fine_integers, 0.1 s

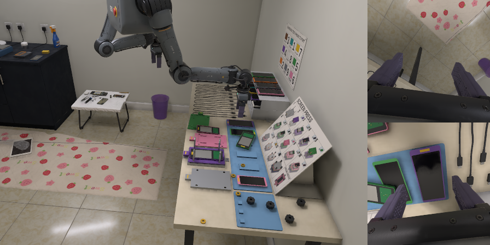R 502 -327 91, 0 0 -100, 49 87 0, 85. L 239 311 195, 0 0 -100, 0 100 0, 94. Base. Camera -391 -1417 828, 38 77 -52, 90 -43 3
50240,-32720,9089,-7951,-30360,17,8500,23896,31083,19475,0,-31415,0,9400,0,0,0

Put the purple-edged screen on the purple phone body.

50533,-32840,8089,-7951,-30360,18,8500,23897,31084,19478,0,-31416,0,9400,0,-1,-1
